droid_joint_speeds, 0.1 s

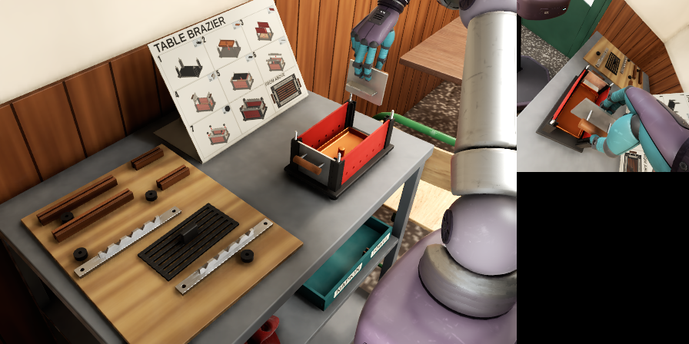R joints 55 54 21 45 12 106 -128, 480 -341 206, 1 1 -100, 0 100 1, 35, tips 16 20 124, 24 70 125, 6 70 125, -10 43 56, -22 42 51. Torso joints 680. Base. Camera -28 526 738, 54 -53 -65, -71 -71 0

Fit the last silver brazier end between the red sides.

[0.02, 0.13, -0.03, -0.13, -0.04, 0.03, -0.07, 0.79, 0.000, 0.000, 0.000, 0.000, 0.000, 0.000, 0.000, 0.000, 0.000, 0.000, 0.000, 0.000, 0.000, 0.000, 0.000, 0.000, 0.000, 0.000, 0.00]
